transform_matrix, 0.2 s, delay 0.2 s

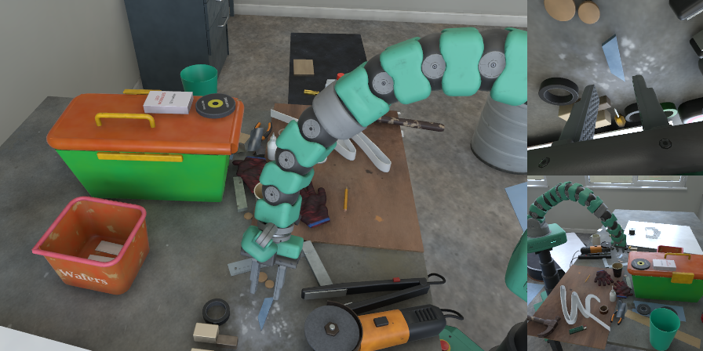R 404 514 856, -24 36 -90, -83 -56 0, 37. Camera 20 814 1600, 59 -46 -67, -61 -79 0
matrix: 0.510 -0.826 -0.241 0.404 -0.745 -0.564 0.356 0.514 -0.430 -0.002 -0.903 0.856; gripper: 0.037

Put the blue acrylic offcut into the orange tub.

matrix: 0.502 -0.831 -0.238 0.401 -0.750 -0.556 0.358 0.518 -0.430 -0.002 -0.903 0.840
